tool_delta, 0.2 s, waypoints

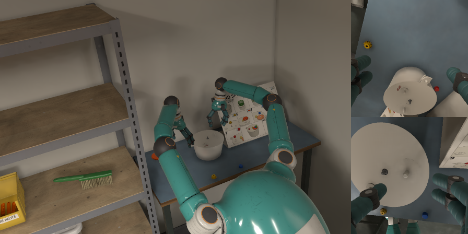R 122 992 1680, -17 98 -7, 90 18 40, 60, tips 0 -39 146, 12 38 147, -12 38 147. L -74 954 1483, 11 99 13, -74 0 67, 100, tips 0 59 145, 12 -58 147, -12 -58 147. Base. Camera 1170, -5 48 88, 99 11 0

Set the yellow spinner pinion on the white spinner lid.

R500498488500500500501t500500500i500500500m500500500 L500500500501500500501t500500500i500500500m500500500 B500500500
